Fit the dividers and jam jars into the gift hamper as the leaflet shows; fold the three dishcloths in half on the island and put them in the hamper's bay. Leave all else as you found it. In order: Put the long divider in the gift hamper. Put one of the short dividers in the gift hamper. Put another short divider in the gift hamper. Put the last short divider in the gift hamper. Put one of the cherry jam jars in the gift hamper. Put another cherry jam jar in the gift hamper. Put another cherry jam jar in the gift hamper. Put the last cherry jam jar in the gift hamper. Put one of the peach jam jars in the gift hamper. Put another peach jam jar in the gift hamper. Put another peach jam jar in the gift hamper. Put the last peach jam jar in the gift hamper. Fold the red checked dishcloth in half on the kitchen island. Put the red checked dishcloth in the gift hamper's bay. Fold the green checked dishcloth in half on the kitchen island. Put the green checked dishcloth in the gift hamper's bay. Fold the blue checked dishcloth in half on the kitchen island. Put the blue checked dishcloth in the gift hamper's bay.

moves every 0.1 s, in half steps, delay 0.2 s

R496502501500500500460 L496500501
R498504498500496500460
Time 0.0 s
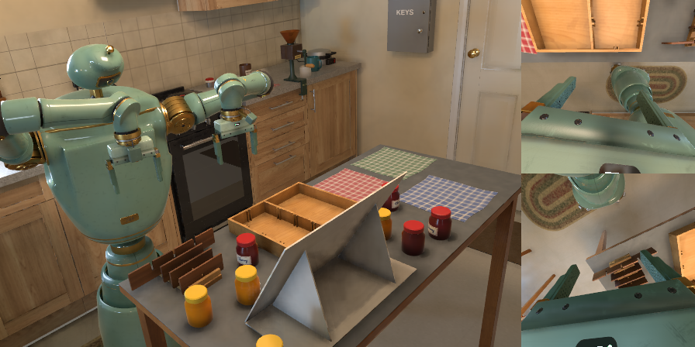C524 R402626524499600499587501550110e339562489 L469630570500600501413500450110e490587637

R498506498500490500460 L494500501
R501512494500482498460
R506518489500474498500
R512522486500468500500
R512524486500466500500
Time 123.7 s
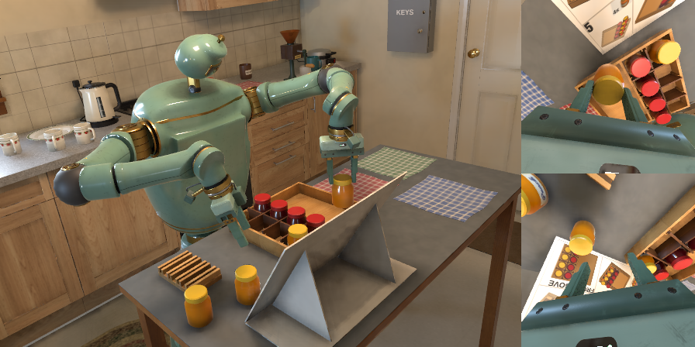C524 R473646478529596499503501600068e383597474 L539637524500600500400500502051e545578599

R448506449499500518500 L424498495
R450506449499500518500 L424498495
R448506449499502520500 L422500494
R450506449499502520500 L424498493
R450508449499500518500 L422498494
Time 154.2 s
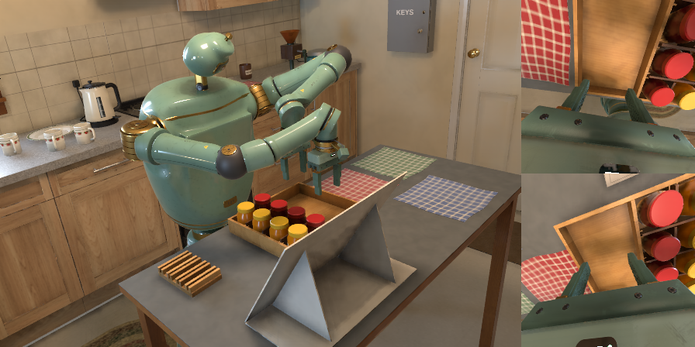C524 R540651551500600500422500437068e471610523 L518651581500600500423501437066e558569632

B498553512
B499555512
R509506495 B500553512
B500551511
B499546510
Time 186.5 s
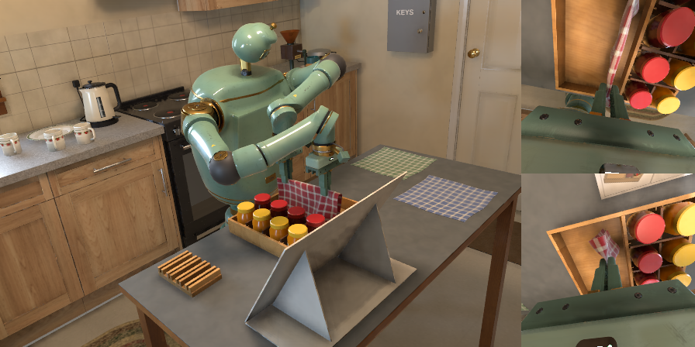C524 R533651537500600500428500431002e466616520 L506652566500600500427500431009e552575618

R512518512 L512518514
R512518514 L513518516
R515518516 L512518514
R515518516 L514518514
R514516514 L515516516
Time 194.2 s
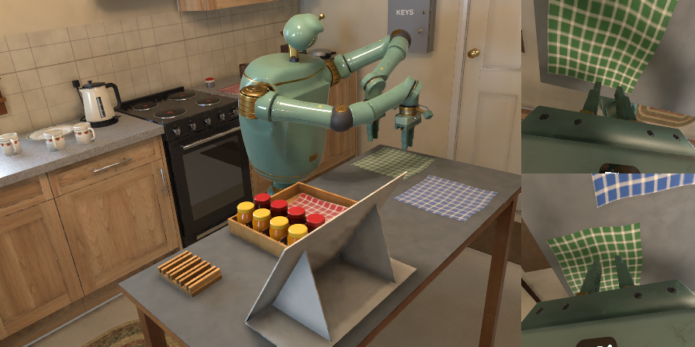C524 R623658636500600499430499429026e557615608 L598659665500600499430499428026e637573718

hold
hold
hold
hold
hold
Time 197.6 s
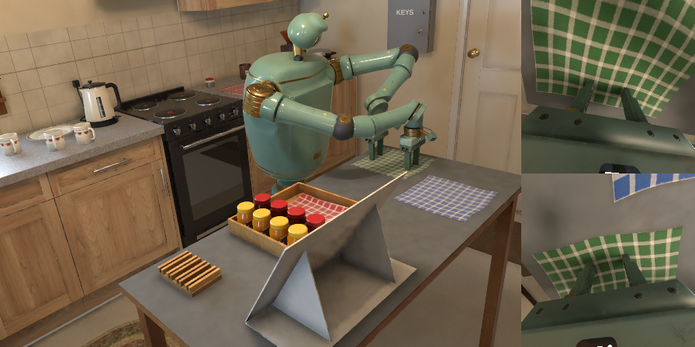C524 R628680638500600499429500429050e559627616 L600681669500600500430500429050e643589715

R498504502502500500497
L498504500502500502497
R500504502500500500497
L500504502500500500497
R500504502502500500497
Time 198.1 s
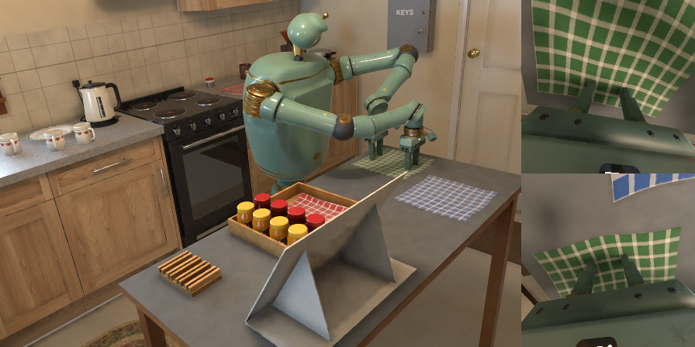C524 R627680638500600499429500429044e559627616 L600681669500600500429500429045e643589715

L500504502500500500497
R498506502500500500497
L500504502500500500497
R500504502502500500497
R500504502502500500500 L500504500500500500497
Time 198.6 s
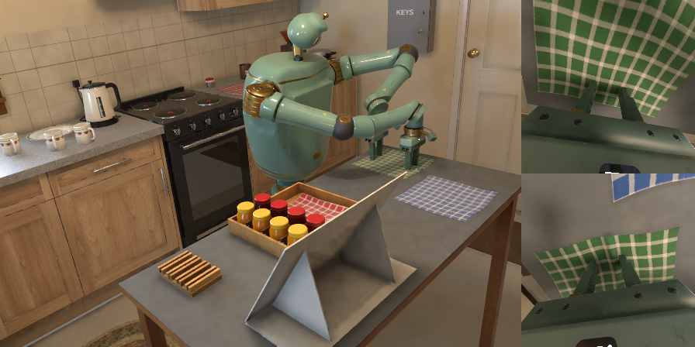C524 R627680638500600499429499429040e559627616 L600681669500600500429500429039e643589715

R500506500500500500497
L500504500500500500497
R500504502502500500497
L500504502500500500497
R498506500500500500497
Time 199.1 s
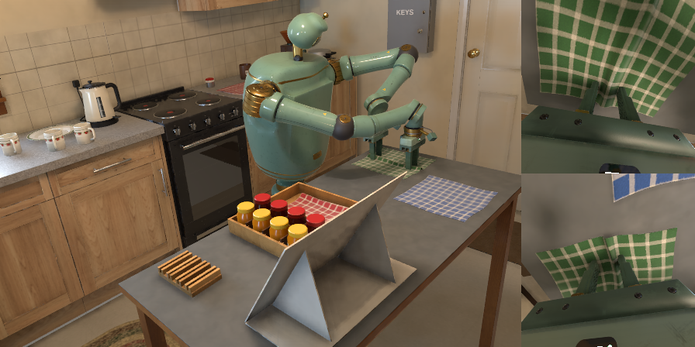C524 R628680638500600499429500429033e559627616 L600681669500600500429500429034e643589715

R500506502500500500500 L500504502500500500497
R500504502502500500497
L500506500502500500497
R498506500500500500497
L500504500500500500497
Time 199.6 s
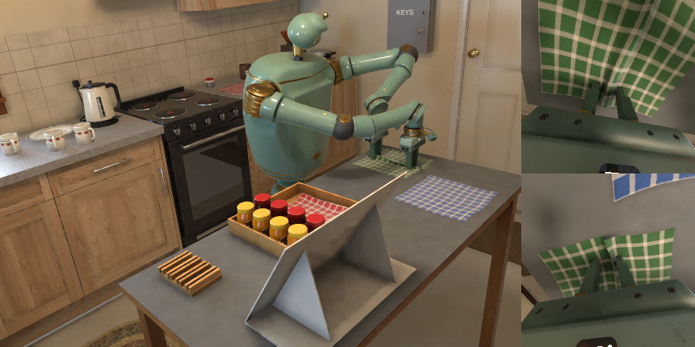C524 R628680638500600500429500429028e559627616 L600681670500600500429500429027e643589715

R500506502500500500497 L500504502
R500504502 L500504502500500500497
R500504502502500500497
L500504502500500500497
R500506500500500500497
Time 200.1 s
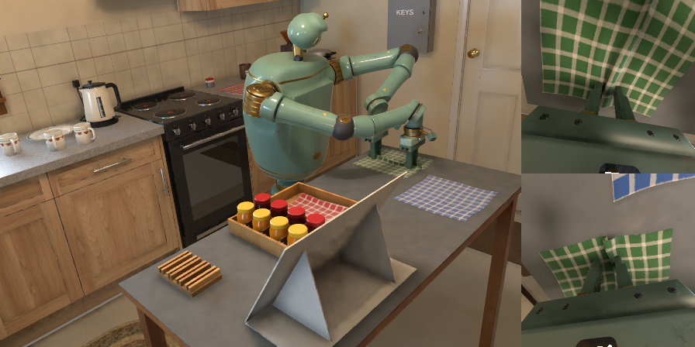C524 R628680638500600499429500429022e559627616 L600681669500600500429500429023e643589715

L500504502500500500497
R500506500500500500497
R500504500 L500506500500500500497
R498504500502500500497
R500506500 L500504500502500500497
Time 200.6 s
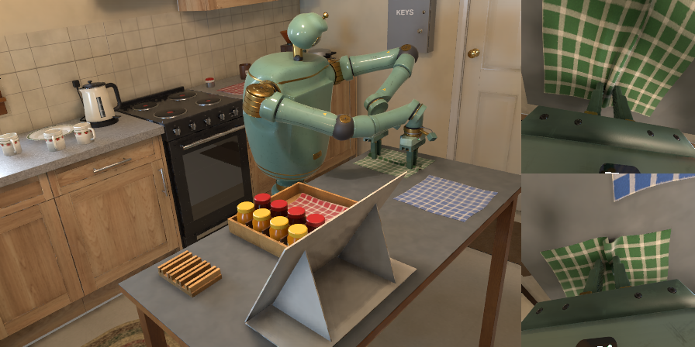C524 R628680638500600499429500429018e559627616 L600681670500600500429500430016e643589715

R498506500500500500497
L498504500500500500497
R498506498500500500497
L500504502500500500497
R498506498498500502497
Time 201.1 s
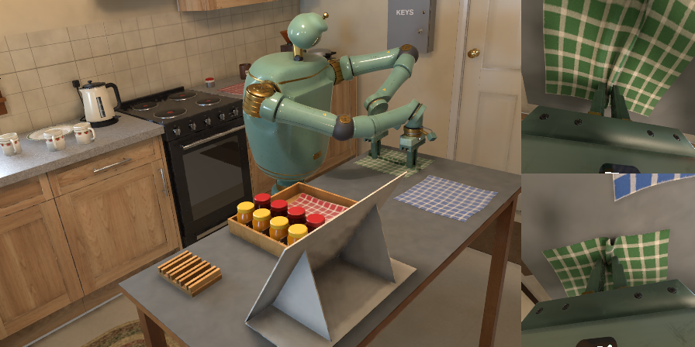C524 R628680638501600500429501429013e558627615 L600681669501600500429500430012e643589715

hold
R498506498498500500497 L500506502
hold
R497506496500498502497
L500504502
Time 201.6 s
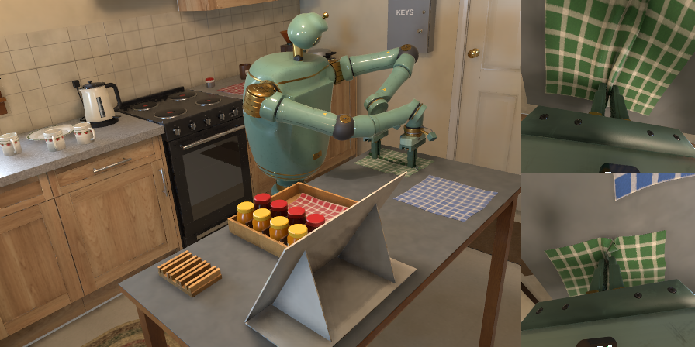C524 R628680639501600500429501430006e558627616 L600681669500600500429500430010e643589715

hold
hold
hold
R497506496498502500507
hold
hold
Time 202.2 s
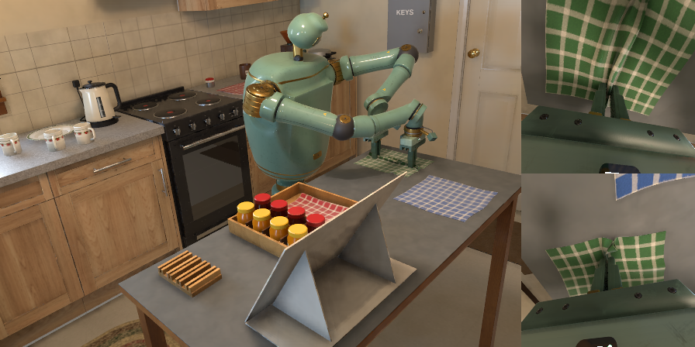C524 R628680639500600501429501429003e559627616 L600681670500600500429500430010e643589715

L500506502
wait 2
R497506496498500500504 L500506502500498500497
hold
L500506500500500500497
R497506496500500502500
L498506500502500500497
hold
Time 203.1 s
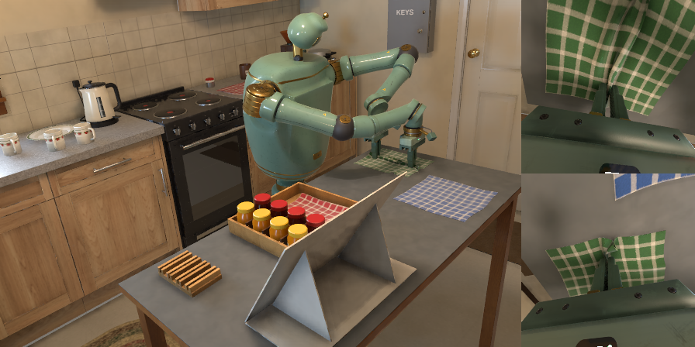C524 R628680639501600500429501429003e559627616 L600681670500600500429500429009e643589715

hold
L500506502
R497504496 L500504502
R497498496 L498498500
R497490494 L498490500
R497476496 L498476498
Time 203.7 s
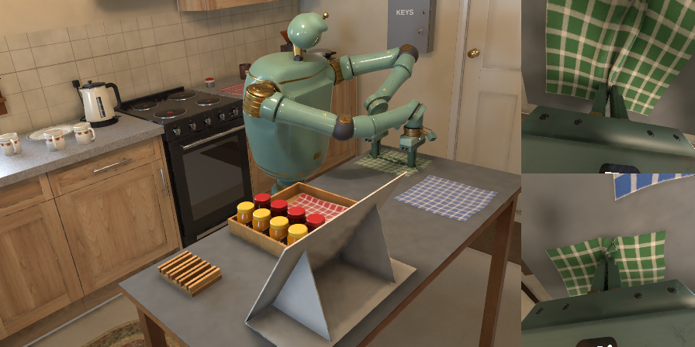C524 R628680638500600500429500430003e558627616 L600681670500600500429501429009e643589715

R495462497 L496464499500500500497
R495458497 L494460499
R495458497 L493460497
R493460495 L493460493500500500504
R491462491 L489462492
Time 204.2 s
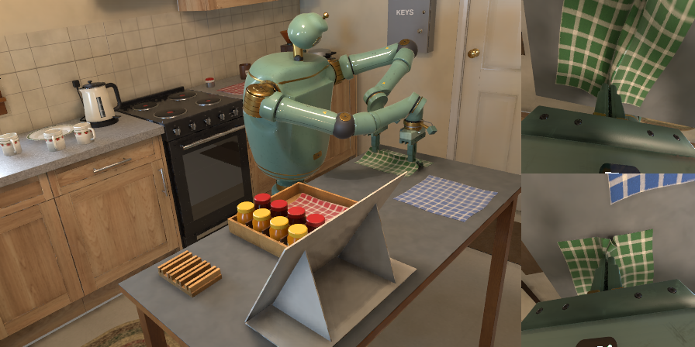C524 R627672637500600500429500430003e559623613 L600672669501600500429500429002e641582716

R486464488 L486464490
R484464486 L484464486
R483464484 L483466484500500502500
R483466484 L481466485
R483466484 L481466485
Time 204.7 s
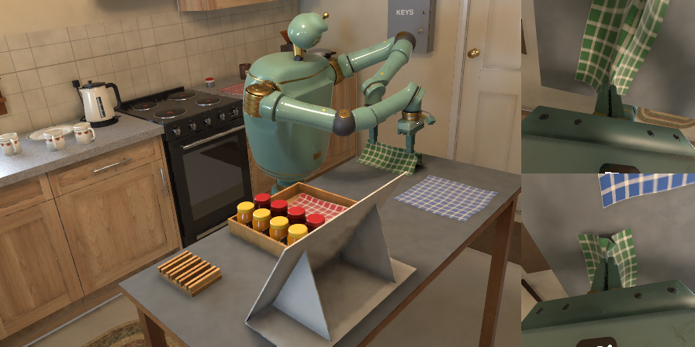C524 R623662634500600500429500430003e557619607 L596663666500600500429500429002e639575714

R481468485 L481468485
R481468481 L481470483
R479472481 L479472481
R477478479 L477478479
R474482476 L474482478
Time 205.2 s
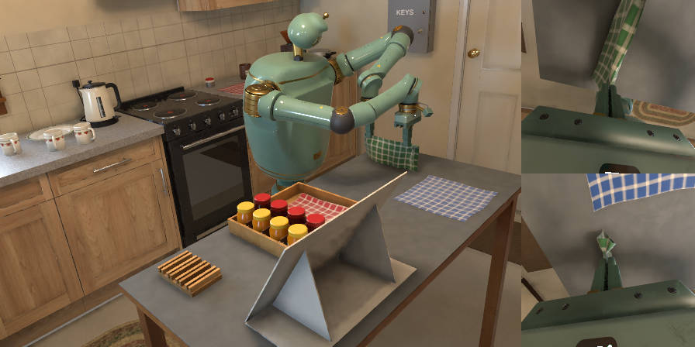C524 R619654630500600500429500430003e555615599 L592654661500600500429500429002e635568710

R474488474 L472488474
R471490472 L470490474
R471492472 L470492474
R471492470 L470492472
R471492472 L470492472
